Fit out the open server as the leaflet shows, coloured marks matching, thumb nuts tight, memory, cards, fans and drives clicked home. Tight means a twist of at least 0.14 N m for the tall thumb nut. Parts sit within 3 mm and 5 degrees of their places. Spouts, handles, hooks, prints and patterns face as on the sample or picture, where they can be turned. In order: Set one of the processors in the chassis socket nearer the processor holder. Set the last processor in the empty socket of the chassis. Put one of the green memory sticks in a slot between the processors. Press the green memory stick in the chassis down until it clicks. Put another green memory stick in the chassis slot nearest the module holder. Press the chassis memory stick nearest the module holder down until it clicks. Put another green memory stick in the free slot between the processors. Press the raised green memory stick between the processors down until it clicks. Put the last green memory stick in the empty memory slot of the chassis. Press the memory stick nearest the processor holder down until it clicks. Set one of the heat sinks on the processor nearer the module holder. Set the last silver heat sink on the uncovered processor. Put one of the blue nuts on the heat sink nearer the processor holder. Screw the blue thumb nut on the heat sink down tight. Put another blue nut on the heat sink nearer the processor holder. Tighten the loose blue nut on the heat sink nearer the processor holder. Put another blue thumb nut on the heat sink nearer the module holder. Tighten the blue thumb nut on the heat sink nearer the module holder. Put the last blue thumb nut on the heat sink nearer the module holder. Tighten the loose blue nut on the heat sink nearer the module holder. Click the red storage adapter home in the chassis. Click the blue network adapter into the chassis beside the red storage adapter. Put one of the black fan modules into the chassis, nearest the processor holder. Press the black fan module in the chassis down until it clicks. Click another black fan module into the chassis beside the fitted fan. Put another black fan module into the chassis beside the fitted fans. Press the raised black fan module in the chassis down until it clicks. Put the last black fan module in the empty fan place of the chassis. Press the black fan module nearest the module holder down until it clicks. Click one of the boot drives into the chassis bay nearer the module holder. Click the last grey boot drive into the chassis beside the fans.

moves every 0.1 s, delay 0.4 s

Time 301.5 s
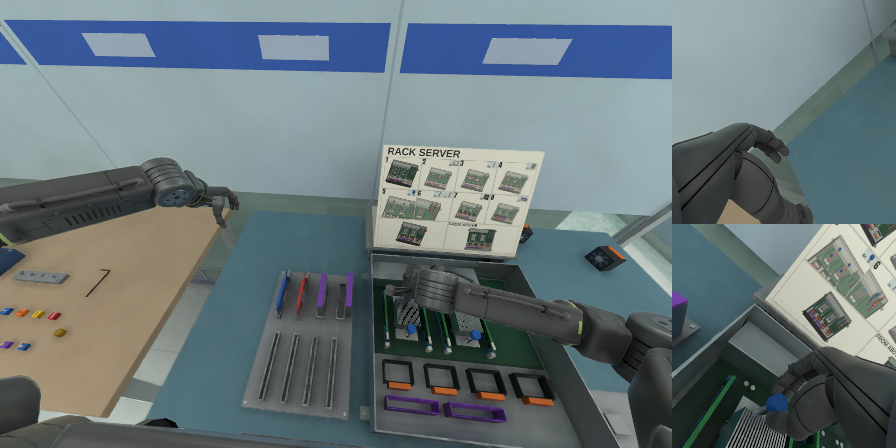C546 R548639323499600497522503598015t512523605i520550606m506550605r492536547l482535543e612583268 L428604358500600500493501400057t513496605i520425605m506426605r492466556l482467550e382544275

R500500497500440501500t500497500i499502500m500502500
R500499498500441501500t500494499i499506499m500506499r500499501l500500501
R501498500500443501500t500490500i500514499m500513499r500499504l500500502
R501498501501445501500t501486500i500518499m500519499r500499503l501498504
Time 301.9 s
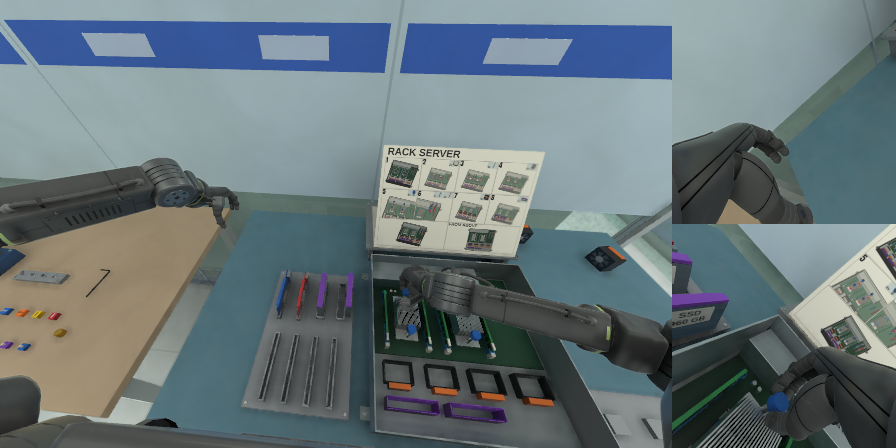C546 R548640322500600500481500598018t512522605i520552606m506552605r492536547l482535543e617579264 L428604358500600500493500400057t513496605i520425605m506426605r492466556l482467550e382544275

R501498502501446501500t501485500i500517500m500517500r500499506l501497504
R500498501501445501500t501491500m500510500r500499504l500499504
R499498500500442501500m500503500r500500504l500500503
R499498499500440502500e476510531
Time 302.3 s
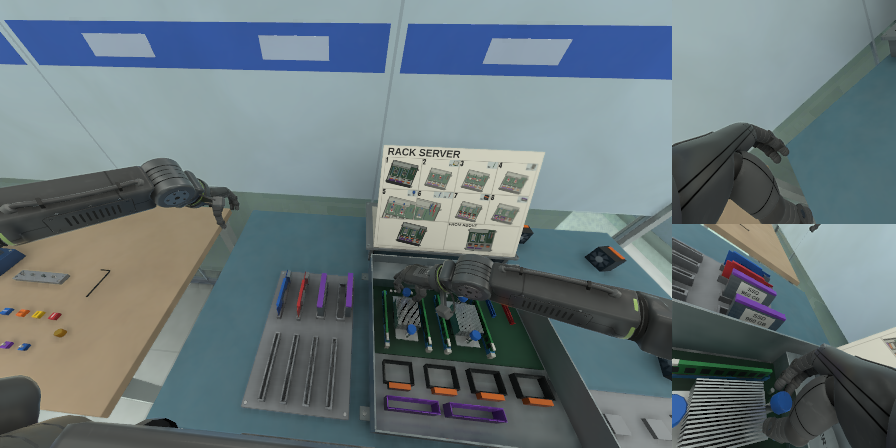C546 R548640321501600499422501563036t512514605i520562605m506563605r492535550l481535544e620569264 L428604358500600500493500400057t513496605i520425605m506426605r492466556l482467550e382544275

R498498499500439502500
R499498499500451501500
R499499498500471500500
hold
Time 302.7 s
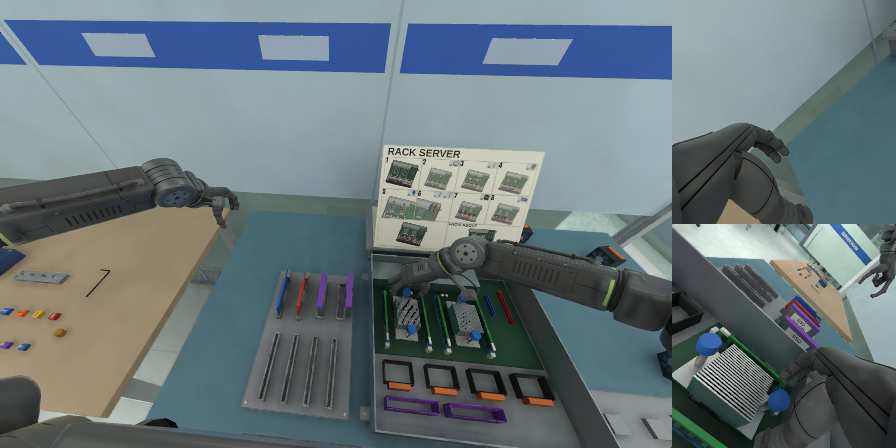C546 R549640322501600500400501502061t513503605i520576605m506576605r492534555l482533549e617567270 L428604358500600500493500400057t513496605i520425605m506426605r492466556l482467550e382544275

hold
R501499499500499500500
hold
hold
